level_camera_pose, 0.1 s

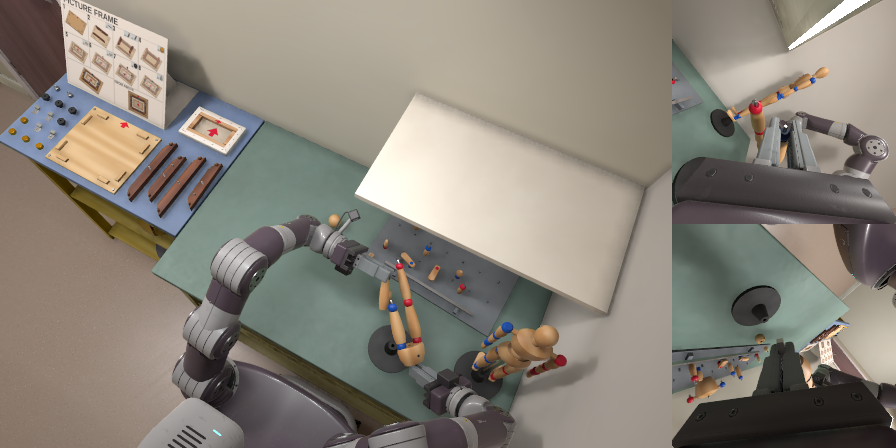R 191 1127 179, -53 62 58, -85 -38 -38, 7. L 118 1028 376, 83 -10 -54, -39 -80 -46, 16. Base. Camera 1284, 0 90 44, 100 0 0
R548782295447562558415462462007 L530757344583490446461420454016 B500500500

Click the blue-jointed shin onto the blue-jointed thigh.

R548782294446562557416462462000 L529757345583490446461420454000
